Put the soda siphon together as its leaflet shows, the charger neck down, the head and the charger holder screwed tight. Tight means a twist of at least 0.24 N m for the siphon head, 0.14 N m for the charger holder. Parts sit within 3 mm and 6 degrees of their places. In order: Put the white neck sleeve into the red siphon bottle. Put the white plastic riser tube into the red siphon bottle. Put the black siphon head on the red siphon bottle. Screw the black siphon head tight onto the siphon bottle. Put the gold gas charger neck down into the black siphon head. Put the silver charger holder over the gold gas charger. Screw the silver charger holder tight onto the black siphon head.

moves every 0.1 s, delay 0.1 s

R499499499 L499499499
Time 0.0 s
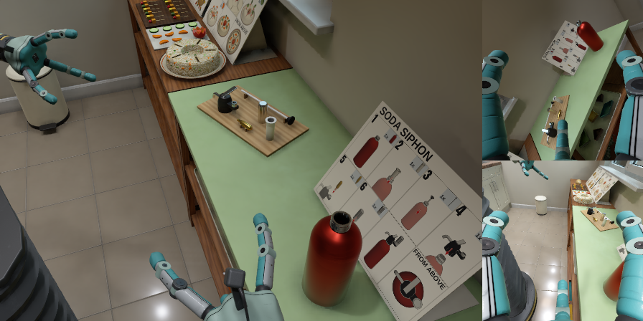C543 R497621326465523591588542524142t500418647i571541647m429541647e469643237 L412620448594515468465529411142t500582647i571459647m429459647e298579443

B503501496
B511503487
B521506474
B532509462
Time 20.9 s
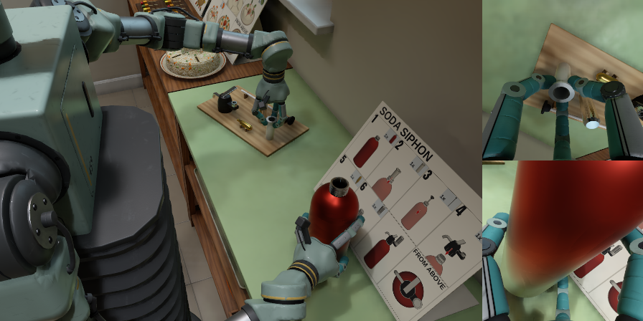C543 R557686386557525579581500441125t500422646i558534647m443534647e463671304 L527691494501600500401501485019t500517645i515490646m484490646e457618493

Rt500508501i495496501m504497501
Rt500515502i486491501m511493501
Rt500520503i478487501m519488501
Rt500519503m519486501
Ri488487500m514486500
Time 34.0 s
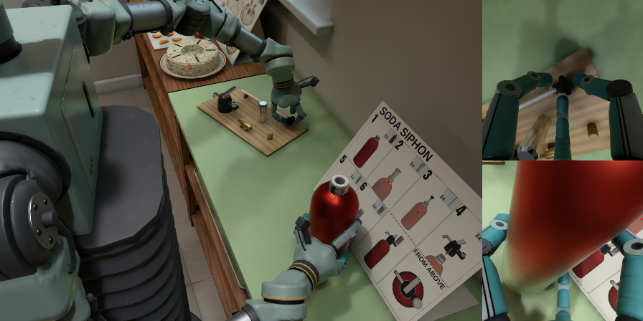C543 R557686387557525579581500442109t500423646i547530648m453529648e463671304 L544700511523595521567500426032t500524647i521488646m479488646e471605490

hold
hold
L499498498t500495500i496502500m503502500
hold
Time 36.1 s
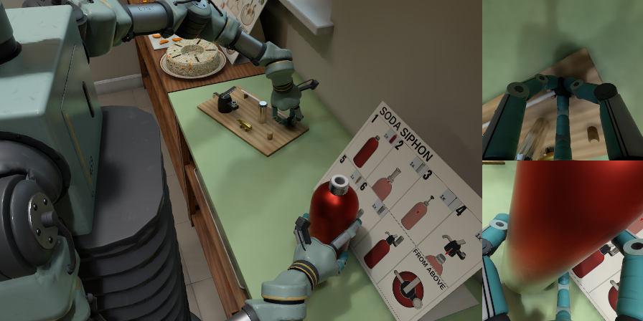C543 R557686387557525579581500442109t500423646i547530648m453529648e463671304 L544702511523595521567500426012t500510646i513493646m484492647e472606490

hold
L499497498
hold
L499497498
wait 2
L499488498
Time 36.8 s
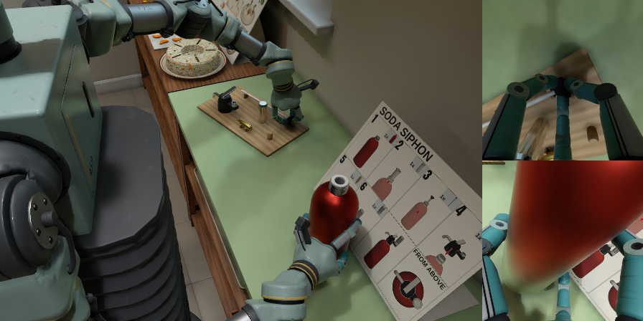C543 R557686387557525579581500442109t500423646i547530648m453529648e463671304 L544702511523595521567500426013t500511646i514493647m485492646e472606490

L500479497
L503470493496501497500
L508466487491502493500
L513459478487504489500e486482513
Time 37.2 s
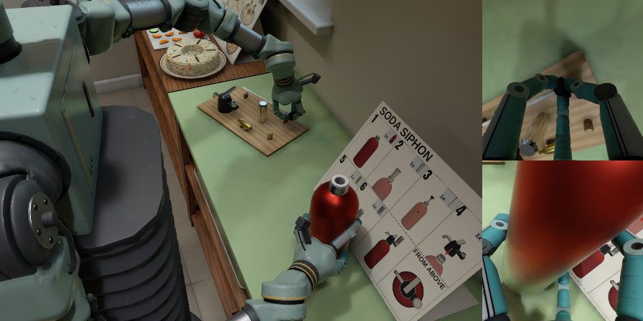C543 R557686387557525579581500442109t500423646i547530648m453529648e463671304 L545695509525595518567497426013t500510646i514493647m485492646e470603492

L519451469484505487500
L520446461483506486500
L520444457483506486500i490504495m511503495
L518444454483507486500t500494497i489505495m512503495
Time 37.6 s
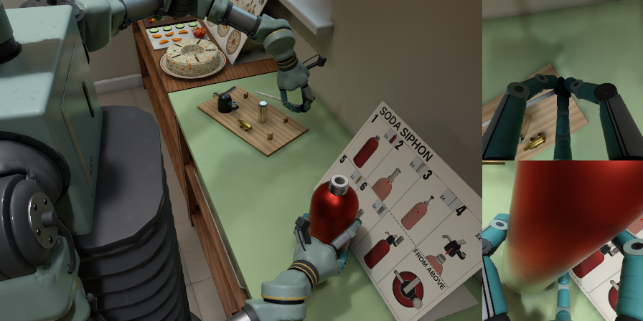C543 R557686387557525579581500442109t500423646i547530648m453529648e463671304 L552679498540592499560473425013t500510646i514493647m485492646e464596497

L516444453483507486500t500493497i488506494m513504494
L514445451484507487500
L512445450484507488500
L510446448484507489500
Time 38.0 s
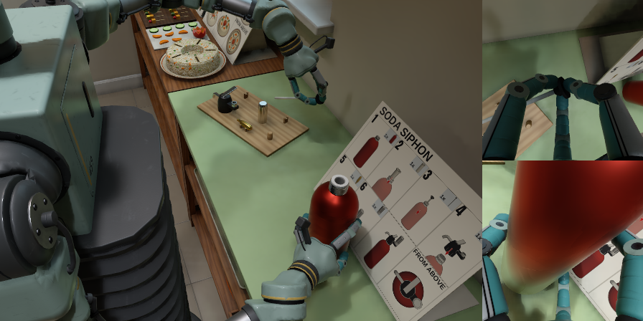C543 R557686387557525579581500442109t500423646i547530648m453529648e463671304 L558659481554581478548449428012t500510646i514493647m485491646e459592500

L508446448484507489500
L507447447484507490500
L505447446484507490500
L503448445484507491500
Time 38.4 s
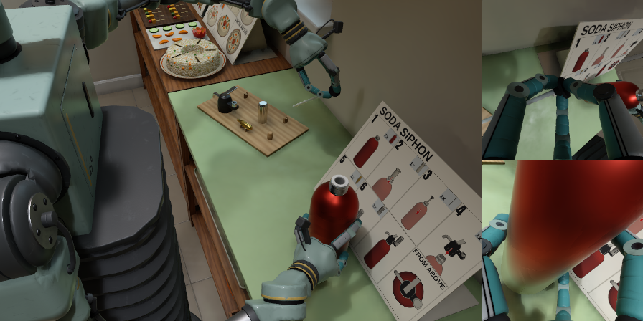C543 R557686387557525579581500442109t500423646i547530648m453529648e463671304 L562641463561568459534431436012t500510646i514493647m485491646e457591501

L501449444483507492500t501495497i488504494m512505494
L499450443483507493500t501496498i489504495m510504495e510498496
L497451442483507493500t501497498i490503495
L496451442483507493500m509504496
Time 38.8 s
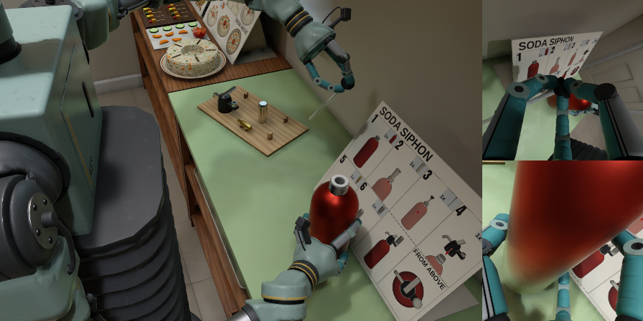C543 R557686387557525579581500442109t500423646i547530648m453529648e463671304 L563623443562552441522417450012t500510646i514493647m485491646e459590500

L494452442483508494500
L492453441483508495500
L490454441483507495500
L487456440482507495500
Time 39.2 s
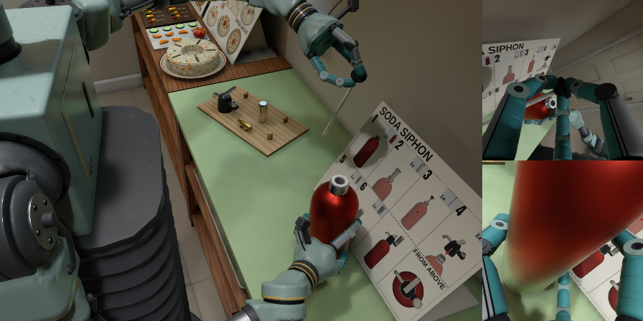C543 R557686387557525579581500442109t500423646i547530648m453529648e463671304 L561606422559534427512407466012t500510646i513493646m485492646e463591498

L485458440481507495500
L484462443481507495500
L485468449483506495500
L487476461485505495500t501496498i489504495m511503495
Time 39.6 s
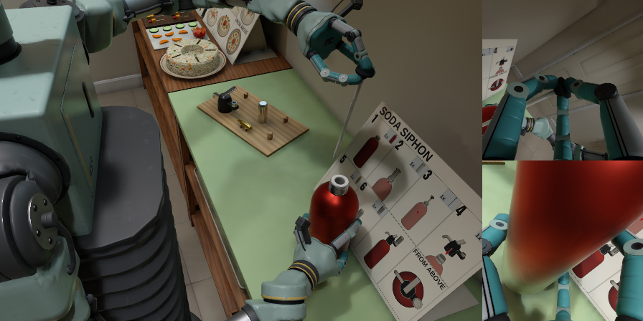C543 R557686386557525579581500442109t500423646i547530648m453529648e463671304 L556591402554513417504401487013t500510646i513493646m485492646e469593494

L489485472489504496500
L493492484493502498500
hold
hold
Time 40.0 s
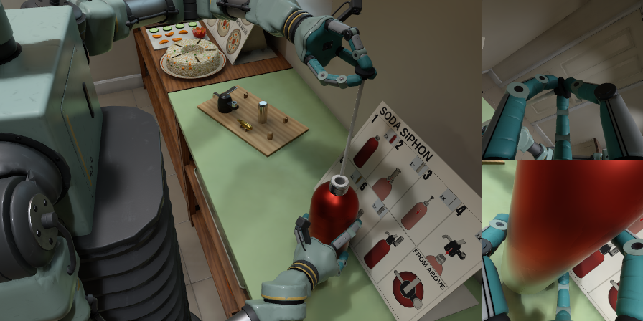C543 R557686387557525579581500441109t500423646i547530648m453529648e463671304 L554586393551501414500400499012t500510646i513493646m485491646e473598491

hold
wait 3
L498500498
hold
hold
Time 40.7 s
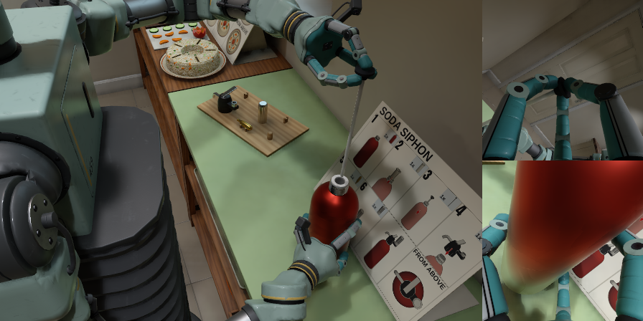C543 R557686386557525579581500441109t500423646i547530648m453529648e463671304 L553586393551500414500400500012t500510646i513493646m485491646e473599491

hold
L500504500501500500500
L501510501502500500500
L501515501
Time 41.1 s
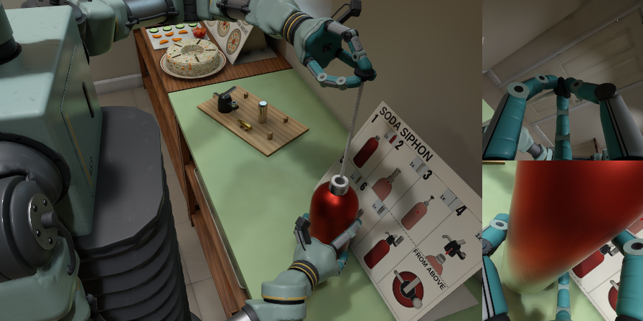C543 R557686386557525579581500441109t500423646i547530648m453529648e463671304 L554587393551501414500400499012t500510646i513493646m485491646e473599491

L500517500
L499521498
L498525498
L498535498
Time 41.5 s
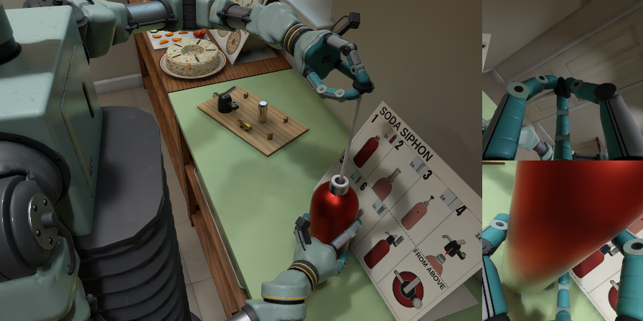C543 R557686386557525579581500441109t500423646i547530648m453529648e463671304 L554594393551502414500400498012t500510646i513493646m485491646e472604490

L499544499
L499552499
L499555499
L499556498
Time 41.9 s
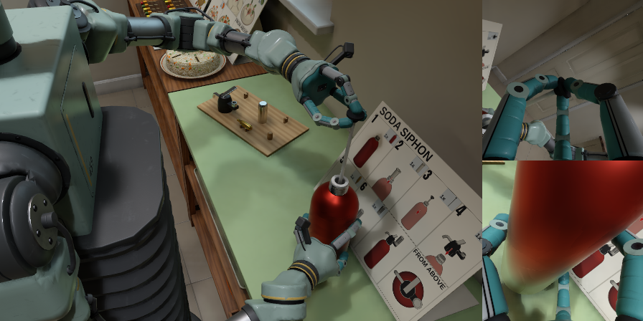C543 R557686387557525579581500441109t500423646i547530648m453529648e463671304 L554611393551502414500400498012t500510646i513493646m485491646e469616487

L499555498
L499551498
L499546499
L499537499
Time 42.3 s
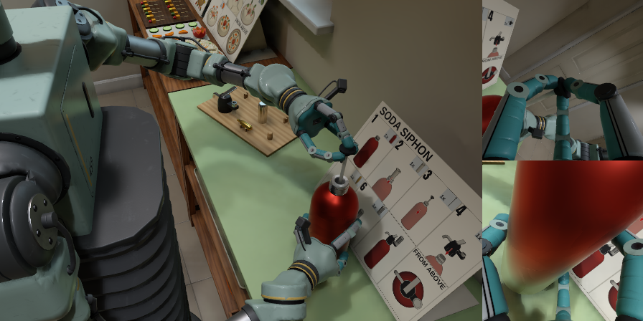C543 R557686386557525579581500441109t500423646i547530648m453529648e463671304 L554630393551502414500400498012t500510646i513493646m485491646e464632481

L499529499
L499522499
L499519499t501498499i492503496m509503496
L499514499t500499500i497501499m503501499
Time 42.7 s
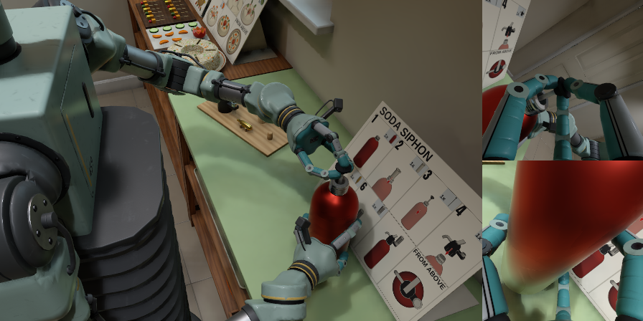C543 R557686386557525579581500441109t500423646i547530648m453529648e463671304 L554641393551502414500400498012t500510646i513493646m485491646e461640476

L499508499t500501500i501500500m499500500
Lt500502500i502499500m498499500
Lt500503500i503498500m497498500
L499498499t500504500i503498500m497498500
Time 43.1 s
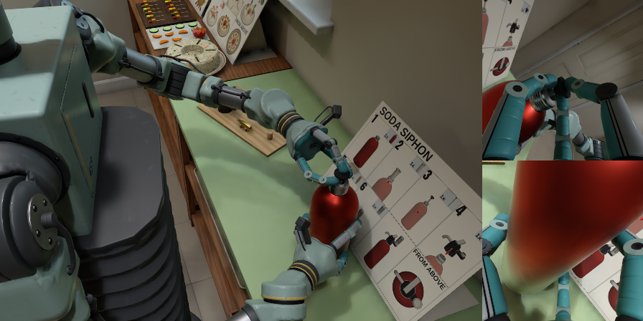C543 R557686386557525579581500441109t500423646i547530648m453529648e463671304 L554644393551502414500400498016t500512646i515492647m483491647e460642474

Lt500514500i509494500m490494500
L499497499t500517500i512493500m488492500
Lt500515500i509494500
Lm495497500
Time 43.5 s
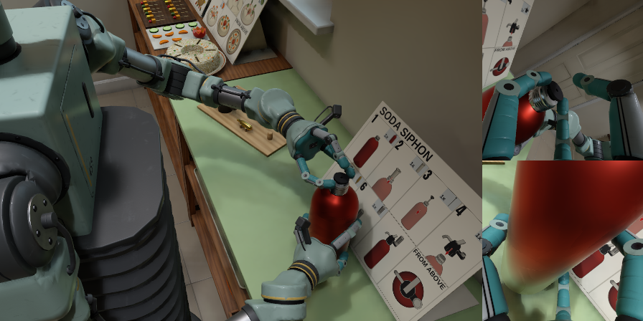C543 R557686386557525579581500441109t500423646i547530648m453529648e463671304 L554644393551502414500400498041t500527646i525486647m473485647e460642474

Lm500501500
L499498499m502501500
hold
hold
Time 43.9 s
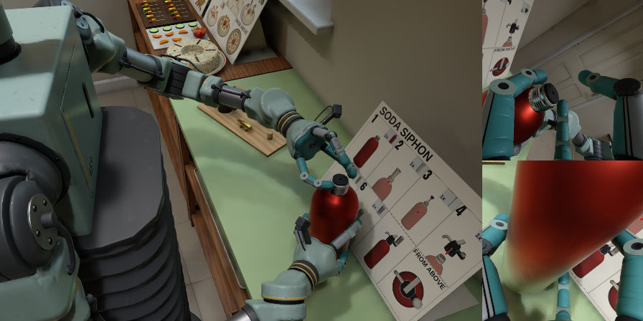C543 R557686386557525579581500441109t500423646i547530648m453529648e463671304 L554644393551502414500400498048t500532646i527484647m472484647e460642474

hold
hold
hold
L499498500
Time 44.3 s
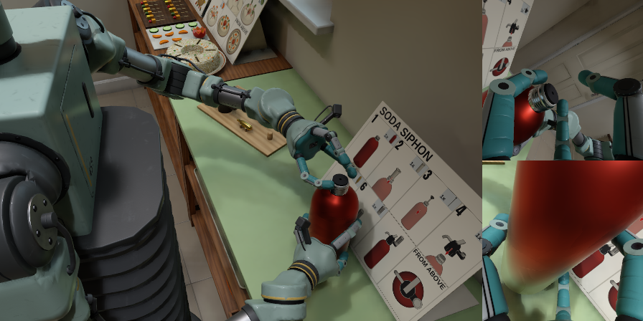C543 R557686386557525579581500441109t500423646i547530648m453529648e463671304 L554644393551502414500400498048t500532646i527484647m472484647e460642474

hold
hold
hold
L495495505
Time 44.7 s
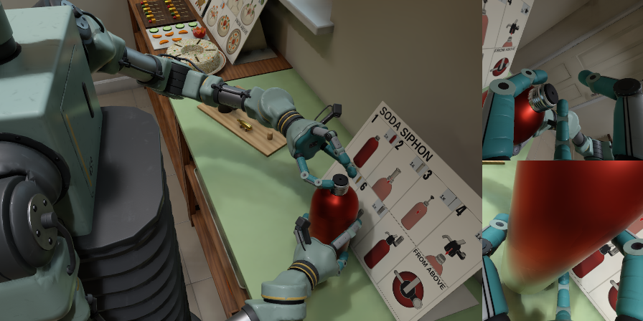C543 R557686386557525579581500441109t500423646i547530648m453529648e463671304 L554644394551502414500400498048t500532646i527484647m472484647e460642474

L491491512t500504501i504497500m496498500
L489489519503500502500t500508501i508495500m492496500
L491488523507500503500t500508500i507496500m493496500e497471527
L497490530515500504500
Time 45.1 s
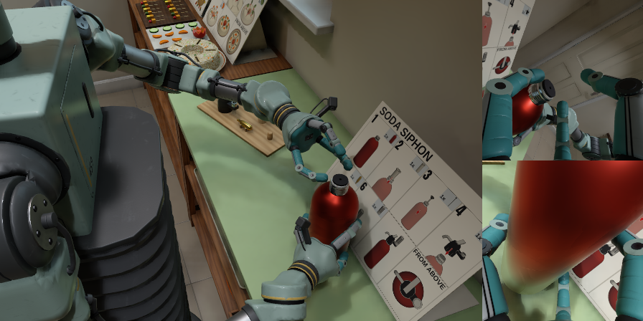C543 R557686386557525579581500441109t500423646i547530648m453529648e463671304 L552641398551504414502400496058t500537647i532481647m468481647e458640478

L503493538523498504500
L508497547529496503500
L509499552532495503500
L508501556534493502500
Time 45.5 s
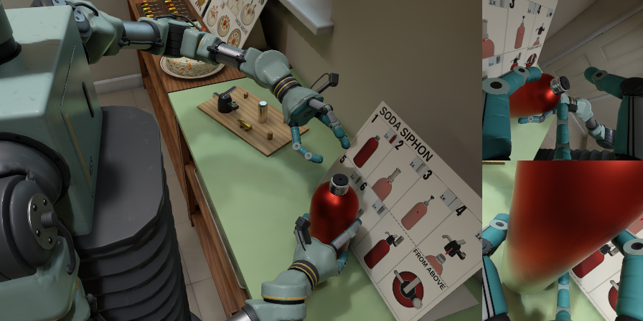C543 R557686387557525579581500441109t500423646i547530648m453529648e463671304 L553640412553529420506405470065t500541646i535480647m465480647e459621490

L506503557534491501500
L504505558534489500500
L501507558532487500500
L499508559531486499500
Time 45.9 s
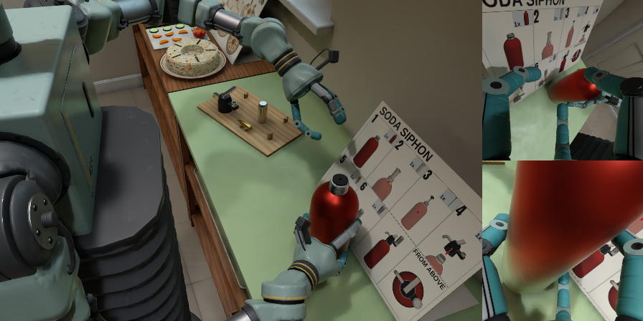C543 R557686387557525579581500441109t500423646i547530648m453529648e463671304 L555643433560558444513425436065t500541646i535480647m465480647e458602498

L496510560529484499500
L492511561526483499500
L488513561523482499500
L483515561518482500500
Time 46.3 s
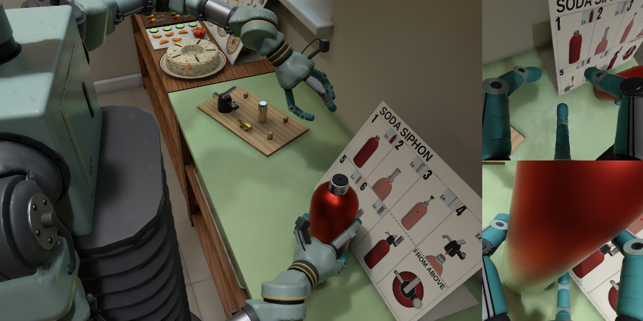C543 R557686387557525579581500441109t500423646i547530648m453529648e463671304 L554648456568571479527449418065t500541646i535480647m465480647e453596501

L480516562514481501500
L475517561510480503500
L472518560506480505500
L468519558501481507500
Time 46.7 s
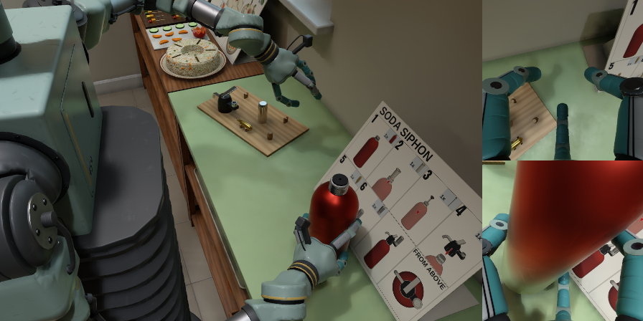C543 R557686387557525579581500441109t500423646i547530648m453529648e463671304 L547654479568573506547463420065t500541646i535480647m465480647e445596504

L465520557497481509500
L461520554494482511500
L459520552492482513500
L456520549489483515500
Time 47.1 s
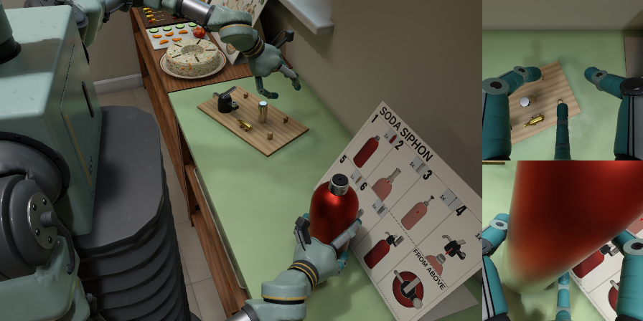C543 R557686387557525579581500442109t500423646i547530648m453529648e463671304 L534662500556581517568467434065t500541646i535480647m465480647e436595506

L455520546488484516500
L453520544487485518500
L452520541487487518500
L450520539487487519500
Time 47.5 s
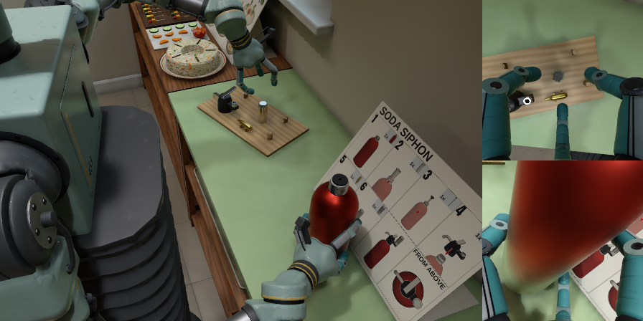C543 R557686387557525579581500442109t500423646i547530648m453529648e463671304 L518670516535593513585474453065t500541646i535480647m465480647e430592507

L449520536488488519500
L451518531490489519500e507501499
L456517525492491517500
L466513518495493514500
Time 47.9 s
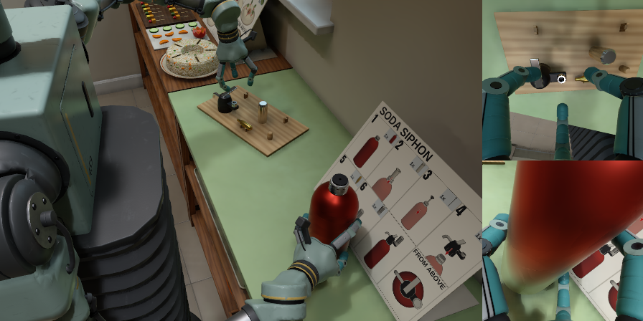C543 R557686387557525579581500442109t500423646i547530648m453529648e463671304 L499678529512599503594489469065t500541646i535480647m465480647e429592507

L475510512498494511500
L485505505
hold
hold
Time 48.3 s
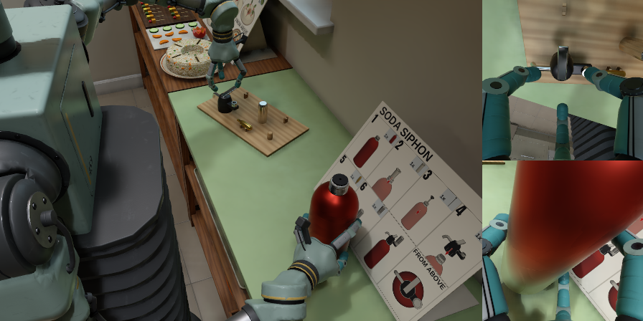C543 R557686387557525579581500442109t500423646i547530648m453529648e463671304 L491682533501600500597499475065t500541646i535480647m465480647e432593507

hold
hold
L500507499500499500500
L500516499500498500500
L500525499500496500500
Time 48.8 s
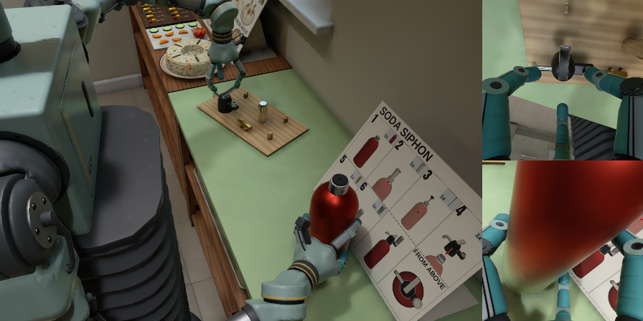C543 R557686387557525579581500442109t500423646i547530648m453529648e463671304 L491683533500600500597500476065t500541646i535480647m465480647e432594506

L500528499500496500500
L500528498
L499526498
L499520499
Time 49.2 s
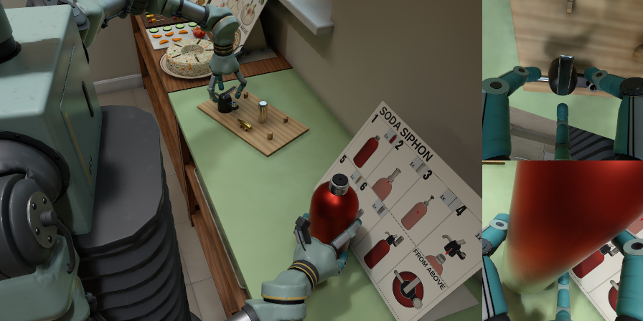C543 R557686387557525579581500442109t500423646i547530648m453529648e463671304 L491694533500600499598500480065t500541646i535480647m465480647e436599505

L499515499
L499511499
L499509499
L499506498
